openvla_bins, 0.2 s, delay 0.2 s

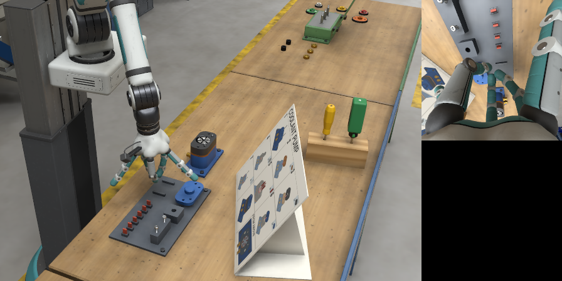R -153 98 1503, 6 84 53, -2 -53 84, 10, tips 0 -13 144, 110 -36 132, 8 11 145, -8 11 145, -110 -36 132. Base. Camera 1020, 3 -84 -55

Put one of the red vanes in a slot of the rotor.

110 153 107 128 151 137 28 128 128 128 128 128 128 128 128 128 128 128 128 128 128 128 128 128 128
